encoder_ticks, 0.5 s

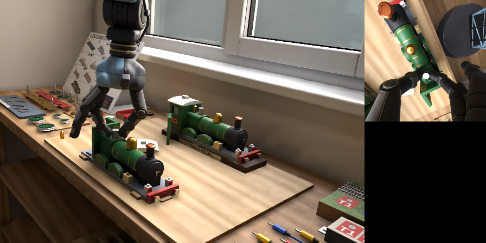R joints 42 39 55 130 -51 41 -112, 523 37 109, -6 1 -100, -95 29 6, 13, tips 0 -18 175, 30 95 176, 0 18 178, -30 95 176. Torso joints 478. Camera 260 -745 397, 47 83 -30, 88 -47 7
2526,2496,2676,3530,1473,2512,770,13,0,-18,175,30,95,176,0,18,178,-30,95,176,478

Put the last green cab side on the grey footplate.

2525,2497,2675,3531,1472,2512,771,28,0,-26,175,30,116,164,0,24,178,-30,119,162,478
